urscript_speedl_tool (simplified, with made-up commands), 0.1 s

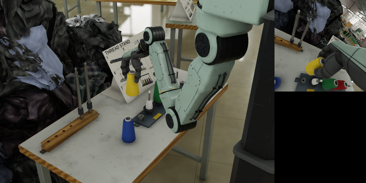R -31 697 1300, 0 100 0, -63 0 78, 40, tips 20 26 149, 31 85 150, 8 84 150, -13 51 68. Camera 1695, -1 51 86, 100 1 0

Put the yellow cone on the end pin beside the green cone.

speedl(in_tool([-0.201, -0.045, -0.031, 0.00, 0.00, 0.00]), a=5)
rq_move(201)
set_thumb([0.000, 0.000, 0.000])
set_index([0.000, 0.000, 0.000])
set_middle([0.000, 0.000, 0.000])
set_ring([0.000, 0.000, 0.000])
